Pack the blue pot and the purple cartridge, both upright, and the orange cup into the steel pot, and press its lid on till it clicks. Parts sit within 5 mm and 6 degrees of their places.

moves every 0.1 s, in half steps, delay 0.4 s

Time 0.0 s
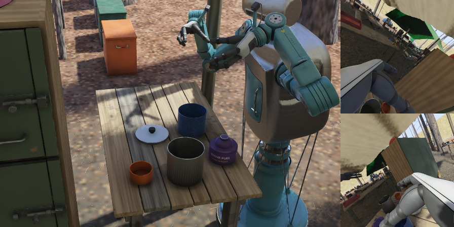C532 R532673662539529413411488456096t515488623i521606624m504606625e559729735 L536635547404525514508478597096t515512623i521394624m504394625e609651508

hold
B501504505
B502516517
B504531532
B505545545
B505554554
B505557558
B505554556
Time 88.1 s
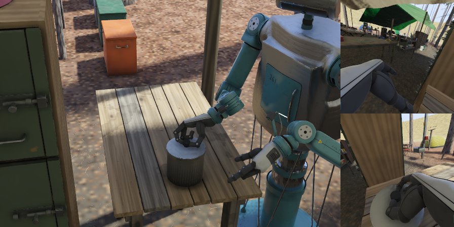C532 R518722541468569435412503547012t522527606i523563608m506545563e565717626 L553704489425561526533500594062t515505625i515401626m506456574e663705489

R499500502501502496500t497515493e494496498
R500494503
R500494503
hold
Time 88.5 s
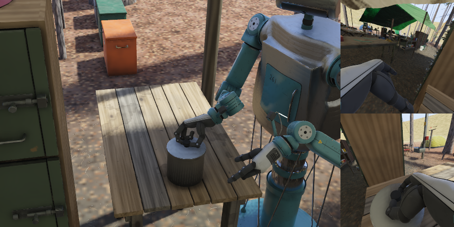C532 R518722540469569435411503546011t522528606i518563608m506545563e565717627 L553704489425561526533500594062t515505625i515401626m506456574e663705489

hold
Rt500511495i503486493
R500500500t500504498i501495498
Rt500499500i499500500
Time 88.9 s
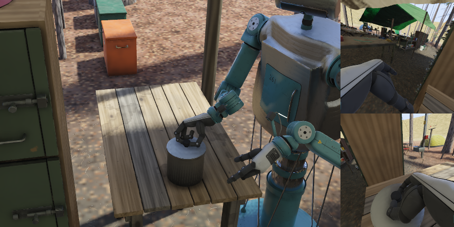C532 R518722541469570436412504547011t520528607i518563608m506545563e564717626 L552704489425561526533500594062t515505625i515401626m506456574e663705489

R500498503i500501500
R504482511t500498500i500501499
R509464522t500497500i500501499
R514444534t499494499i499506499m500499502
R520432543t496490500i498511499m500499506e488496506
R525430549t496490502i498512501m500498507e485496506
R525438552t497495501m500499507e488496506
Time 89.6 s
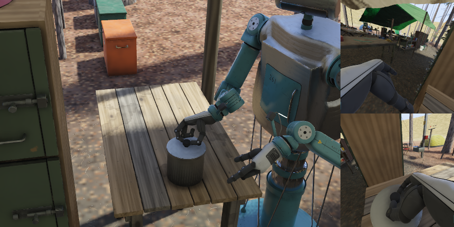C532 R519719542469570435412504547015t520526607i517566608m506545563e564717626 L552704489425561526533500594062t515505625i515401626m506456574e663705489

R520452543m500500506e490496503
R512466530
R506482515
hold
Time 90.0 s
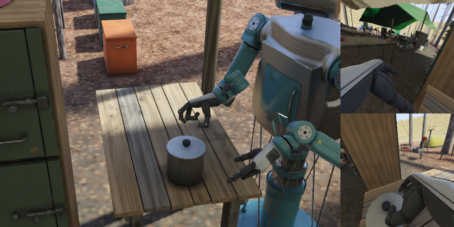C532 R523705551469570435412505547030t516515608i516578608m506543569e562716628 L552704489425561526533500594062t515505625i515401626m506456574e663705489

hold
hold
hold
hold
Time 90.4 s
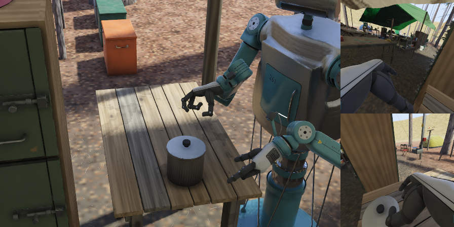C532 R526699557469570435412504547032t516515608i516579609m506543574e561716628 L552704489425561526533500594062t515505625i515401626m506456574e663705489

R501500498
hold
hold
hold
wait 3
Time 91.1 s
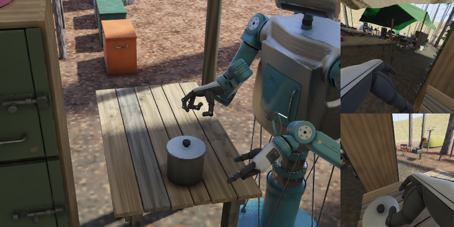C532 R526699557469570435412504547032t516515608i515579609m506543574e561716628 L552704489425561526533500594062t515505625i515401626m506456574e663705489

hold
hold
hold
hold
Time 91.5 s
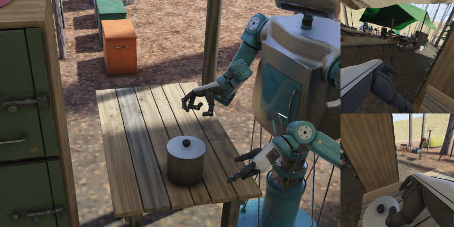C532 R526699557469570435412504547032t516515608i515579609m506543574e561716628 L552704489425561526533500594062t515505625i515401626m506456574e663705489

hold
hold
hold
hold
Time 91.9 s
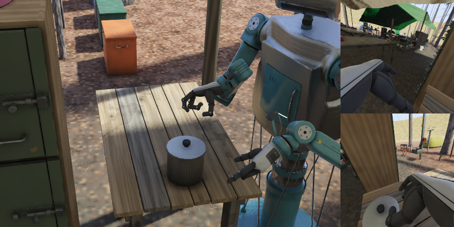C532 R526699557469570435412504547032t516515608i515579609m506543574e561716628 L552704489425561526533500594062t515505625i515401626m506456574e663705489

done
